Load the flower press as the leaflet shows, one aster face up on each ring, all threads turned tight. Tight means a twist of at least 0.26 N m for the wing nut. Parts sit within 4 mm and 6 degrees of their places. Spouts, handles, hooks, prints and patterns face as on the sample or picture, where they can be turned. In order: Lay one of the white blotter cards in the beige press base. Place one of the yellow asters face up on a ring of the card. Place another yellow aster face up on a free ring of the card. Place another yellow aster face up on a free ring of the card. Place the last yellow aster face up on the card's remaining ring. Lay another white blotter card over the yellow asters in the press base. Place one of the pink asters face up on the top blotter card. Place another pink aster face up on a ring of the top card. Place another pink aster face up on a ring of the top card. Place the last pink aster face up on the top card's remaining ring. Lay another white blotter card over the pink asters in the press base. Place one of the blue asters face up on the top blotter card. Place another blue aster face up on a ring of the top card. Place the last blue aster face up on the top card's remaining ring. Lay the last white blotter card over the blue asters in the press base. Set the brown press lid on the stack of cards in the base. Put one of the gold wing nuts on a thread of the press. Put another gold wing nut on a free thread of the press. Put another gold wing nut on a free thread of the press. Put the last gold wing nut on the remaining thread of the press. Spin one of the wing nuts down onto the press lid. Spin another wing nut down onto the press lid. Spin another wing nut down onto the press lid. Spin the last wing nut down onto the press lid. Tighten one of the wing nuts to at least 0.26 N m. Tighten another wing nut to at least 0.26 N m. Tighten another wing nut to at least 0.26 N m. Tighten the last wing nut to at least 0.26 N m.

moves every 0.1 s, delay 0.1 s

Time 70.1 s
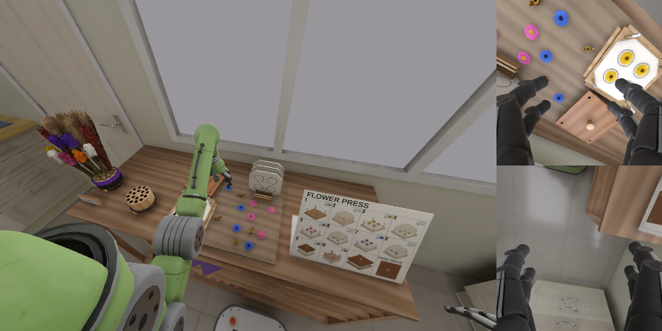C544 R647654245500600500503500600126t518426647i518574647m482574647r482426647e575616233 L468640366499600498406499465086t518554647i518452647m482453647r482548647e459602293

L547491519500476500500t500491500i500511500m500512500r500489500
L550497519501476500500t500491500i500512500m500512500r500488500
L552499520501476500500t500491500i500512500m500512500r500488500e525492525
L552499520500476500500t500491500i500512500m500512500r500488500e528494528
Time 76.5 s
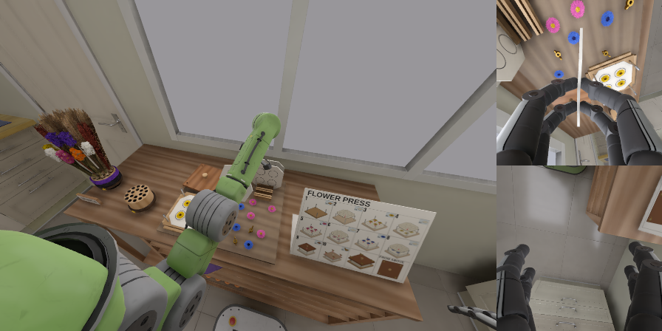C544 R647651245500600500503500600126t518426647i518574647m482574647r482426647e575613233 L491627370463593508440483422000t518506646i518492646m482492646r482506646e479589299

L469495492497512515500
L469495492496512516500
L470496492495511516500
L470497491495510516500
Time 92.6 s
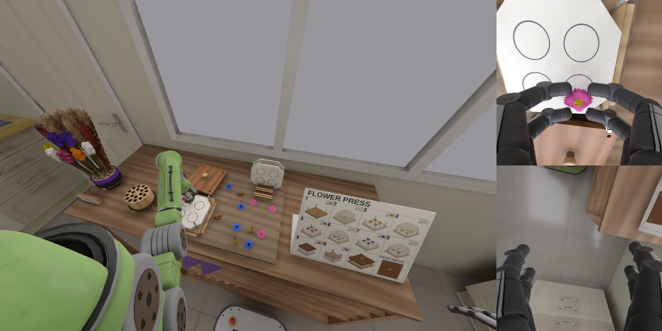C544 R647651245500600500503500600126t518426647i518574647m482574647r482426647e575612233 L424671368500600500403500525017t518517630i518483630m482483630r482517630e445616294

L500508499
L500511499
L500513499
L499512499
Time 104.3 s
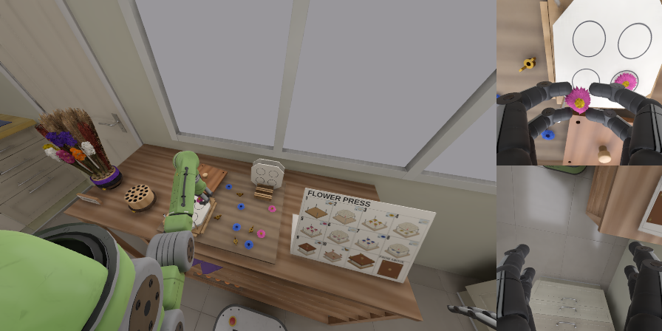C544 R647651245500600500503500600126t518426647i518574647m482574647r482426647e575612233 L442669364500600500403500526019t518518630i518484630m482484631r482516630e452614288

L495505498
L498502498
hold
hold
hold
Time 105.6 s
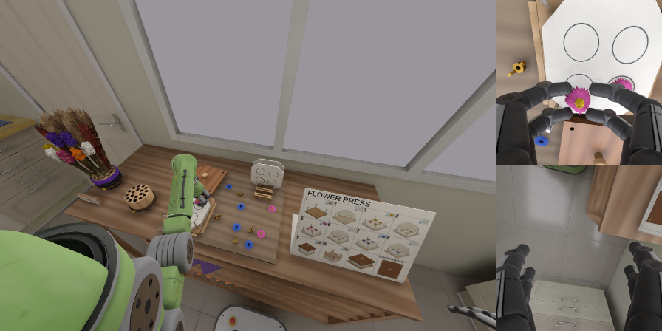C544 R647651245500600500503500600126t518426647i518574647m482574647r482426647e575612233 L440671364500600500403500526019t518518630i518484630m482484631r482516630e451616288

L500505499501499499500
L499509499
L499511499
L499513499
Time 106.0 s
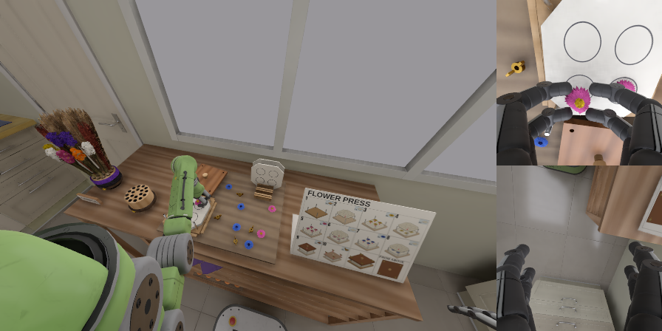C544 R647651245500600500503500600126t518426647i518574647m482574647r482426647e575612233 L440673364500600501403500525019t518518630i518484630m482484631r482516630e451617287

L499512499
L500509499
L500504499
Li500501500
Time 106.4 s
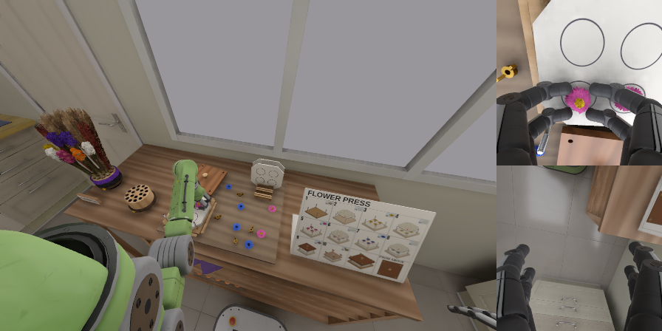C544 R647651245500600500503500600126t518426647i518574647m482574647r482426647e575612233 L440678363501600500403501525019t518518630i518484630m482484631r482516630e451619287

L499500499t500501500i500499500r500501500
Lt500502500i500498500m500498500r500502500
Lt500503500i500497500m500497500r500503500
Lt500503500i500497500m500496500r500503500
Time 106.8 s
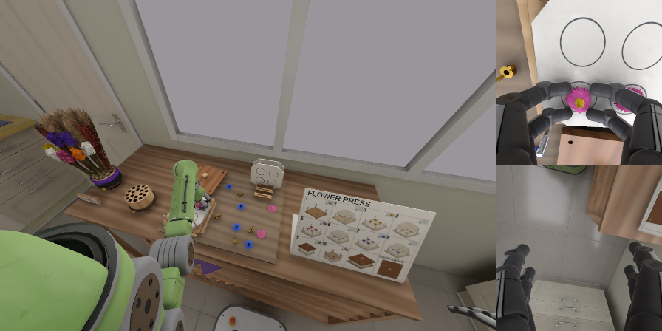C544 R647651245500600500503500600126t518426647i518574647m482574647r482426647e575612233 L440679364501600501403500525021t518519630i518483631m482484631r482517630e451619287

Li500497500r500503500
Lm500497500
Li500498500
Lr500501500
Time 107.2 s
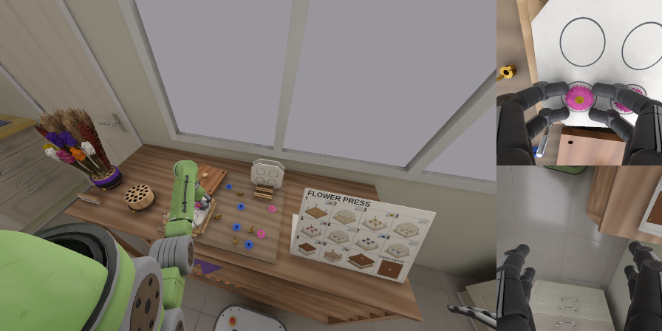C544 R647651245500600500503500600126t518426647i518574647m482574647r482426647e575612233 L440679363501600501403500525026t518522630i518480631m482480631r482520630e451619287

Lt500499500
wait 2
L500497499
L502494498500499500500t500502500i500498500m500498500r500502500
L510492495500496500500
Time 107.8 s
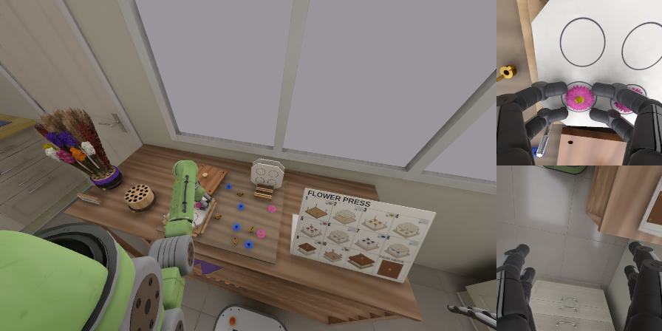C544 R647651245500600500503500600126t518426647i518574647m482574647r482426647e575612233 L440678363501600501403500525027t518521630i518478631m482478631r482521630e451619287

L518492491500493500500
L529496486500488500500
L539499482499484500500
L546502480499482500500
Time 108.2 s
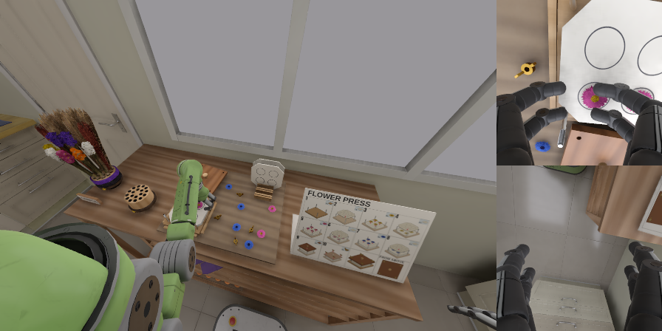C544 R647651245500600500503500600126t518426647i518574647m482574647r482426647e575612233 L447676360500600501401500515031t518523630i518477631m482477631r482523630e454618283

L548504479500481499500e511502482
L548506478500481499500e510506482
L548506478499481499500e509505485
Re500499500 L548504479499481499500e508506488
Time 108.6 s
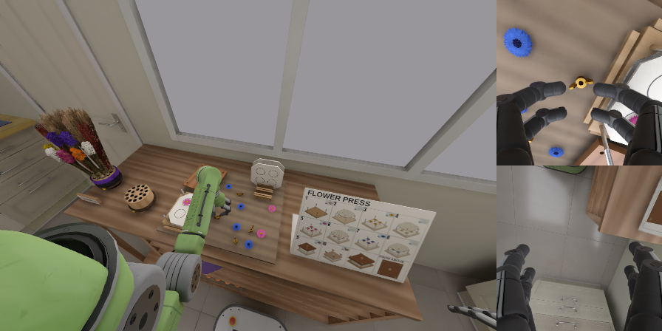C544 R647651245500600500503500600126t518426647i518574647m482574647r482426647e575612234 L467677352500600501401500488031t518523630i518476631m482477631r482523630e458618275

L548503478500480499500e508502490
L549502478500480500500e508502492
L549500478500480500500e509502495
L549500478499480499500e509501498
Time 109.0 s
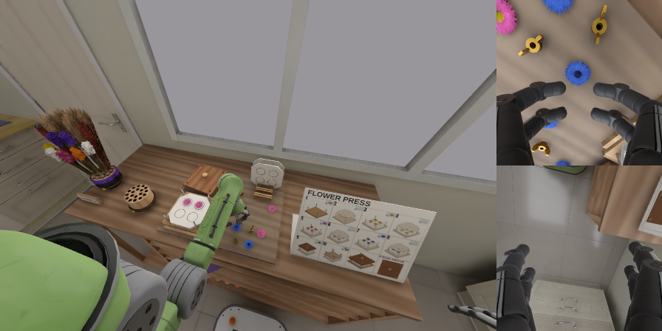C544 R647651245500600500503500600126t518426647i518574647m482574647r482426647e575612234 L487678343499600501408500461031t518523630i518476631m482477631r482523630e461619270

L548499478499480499500
L544499481500482499500
Re500499500 L537500483500485499500e510500501
L526500488500489499500
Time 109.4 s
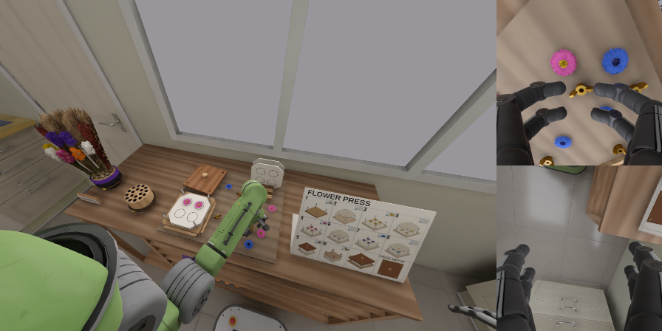C544 R647651245500600500503500600126t518426647i518574647m482574647r482426647e575612234 L505678336499600500420499440031t518523630i518476631m482477631r482523630e466618270

L515500492499493499500
L507499496
hold
hold
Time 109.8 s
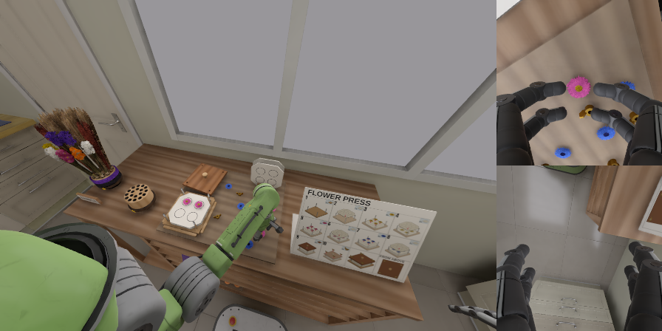C544 R647650245500600500503500600126t518426647i518574647m482574647r482426647e575611234 L515678331499600500430499429031t518523630i518476631m482477631r482523630e468618271

hold
hold
hold
L498500500
hold
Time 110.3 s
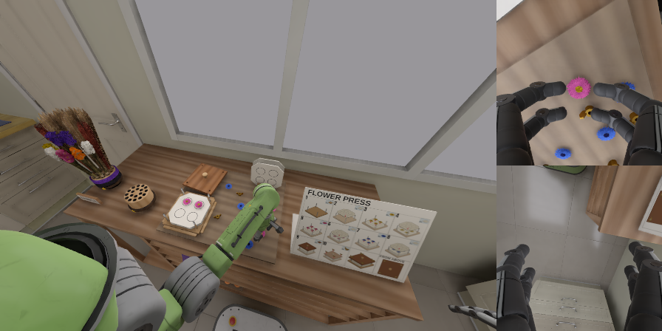C544 R647650245500600500503500600126t518426647i518574647m482574647r482426647e575611234 L515678331500600499430499429031t518523630i518476631m482477631r482523630e468618271

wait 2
L499501499
L499504499501500500500
L499508499
L499511499
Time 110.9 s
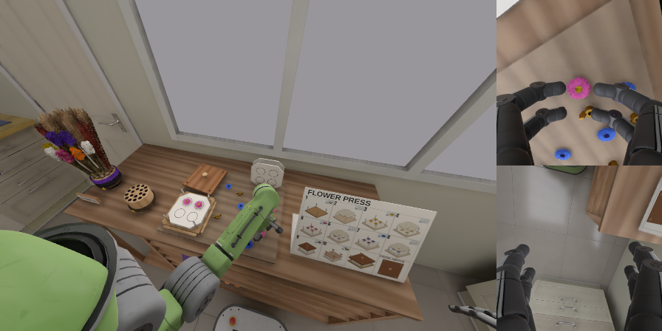C544 R647650245500600500503500600126t518426647i518574647m482574647r482426647e575611234 L515679331500600500430499429031t518523630i518476631m482477631r482523630e468618271

L499512499
L499512499
L499508500
L499505499
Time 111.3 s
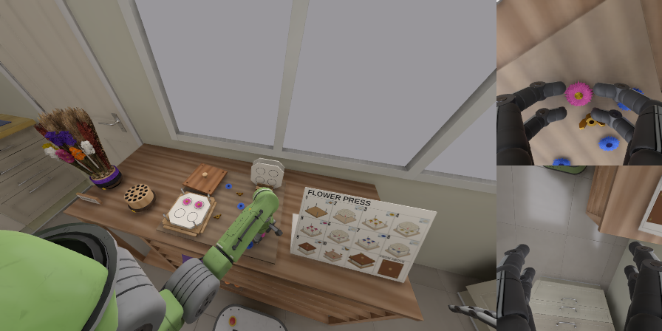C544 R647650245500600500503500600126t518426647i518574647m482574647r482426647e575611234 L515684331499600500430500429031t518523630i518476631m482477631r482523630e468620270

hold
hold
hold
Lt500494501i500505500m500505500r500495501
L499500500r500495501
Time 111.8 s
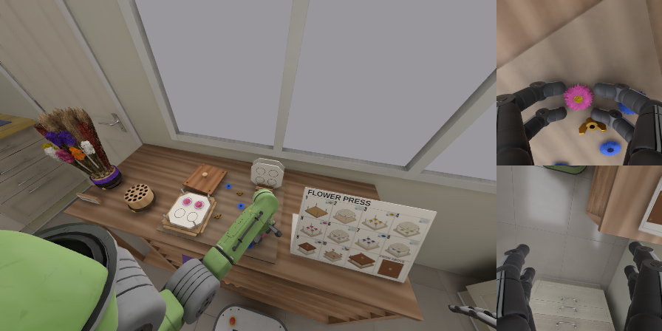C544 R647650245500600500503500600126t518426647i518574647m482574647r482426647e575611234 L515685331500600500429500429031t518523630i518476631m482477631r482523630e468621270

Li500505500m500505500r500495500
Lt500500499i500502499m500502499r500498499
Lt500501500i500502500m500501500
Lt500501499i500502499m500503499r500497499
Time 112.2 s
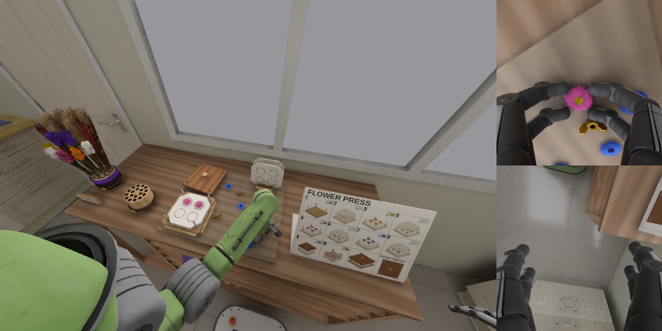C544 R647650245500600500503500600126t518426647i518574647m482574647r482426647e575611234 L515686331500600500429500429021t518518631i518481631m482481631r482518631e468621270

L499498499
L499497499i500503499r500497499
L496493500500501499500
L490487502500503499500
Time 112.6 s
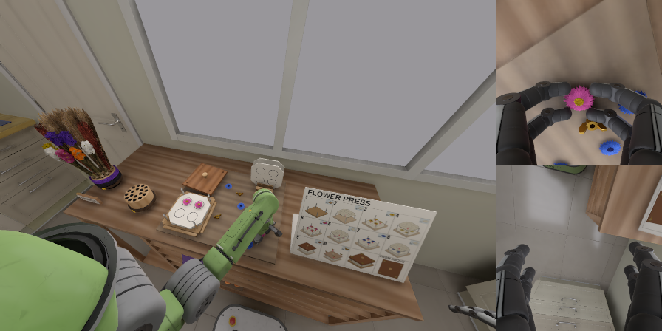C544 R647650245500600500503500600126t518426647i518574647m482574647r482426647e575611234 L515685331500600500430500429020t518519630i518483630m482483630r482517630e468621270

L481479503500507500500
L472473505500511500500
L466467507500513500500
L461465508500515500500
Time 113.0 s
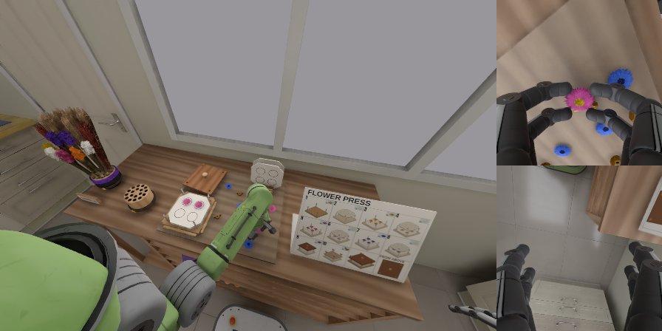C544 R647650245500600500503500600126t518426647i518574647m482574647r482426647e574611233 L508677333501600500423501436019t518519630i518484630m482484630r482517630e465618268

L458467509500516501500
L454473510500516501500
L451482512500516501500
L448491513500516501500
